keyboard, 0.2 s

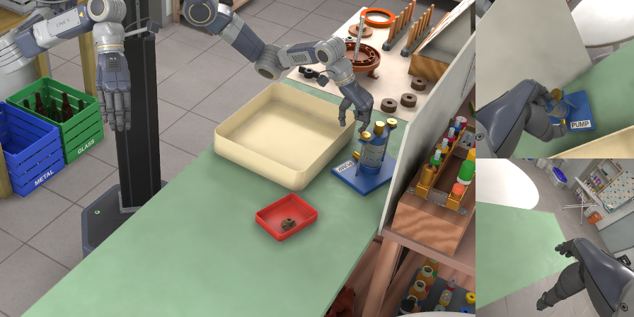R -232 873 1223, 0 100 0, 21 0 -98, 96, tips 15 -12 123, 21 106 124, 4 106 125, -13 107 122, -28 104 102. L 390 1088 1488, 0 100 0, -85 0 52, 26, tips 16 -15 124, 16 -70 124, 7 -44 74, -10 -40 66, -22 -39 60. Base. Camera 1268, 3 64 77, 100 -5 0

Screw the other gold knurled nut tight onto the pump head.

R> d1 L> d9 f1 z7 index 0 -3 0
